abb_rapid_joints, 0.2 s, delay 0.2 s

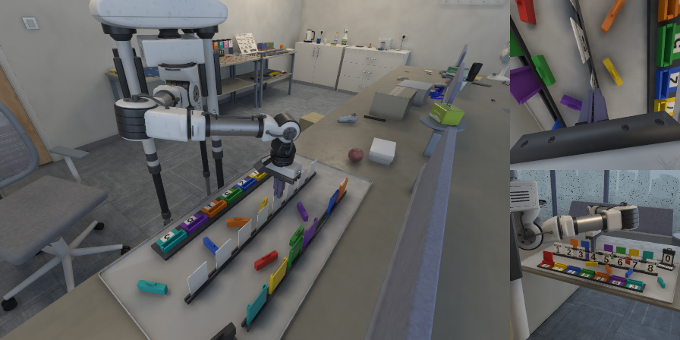R joints 34 97 -94 110 95 -84 -39, 680 168 90, 0 0 -100, -91 -41 0, 1. Torso joints 577. Base. Camera 1147 -172 567, -73 39 -56, 46 89 2
MoveAbsJ [33.8,97.1,-94.1,109.9,95.3,-83.9,-38.9], vmax, fine, tool0;
g_MoveTo 1.0;
Set_torso [577.3];
Set_base [0.0,0.0,0.0];

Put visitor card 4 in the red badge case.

MoveAbsJ [33.9,97.8,-93.4,109.9,96.2,-84.4,-39.0], vmax, fine, tool0;
g_MoveTo 0.0;
Set_base [-0.1,0.1,0.0];
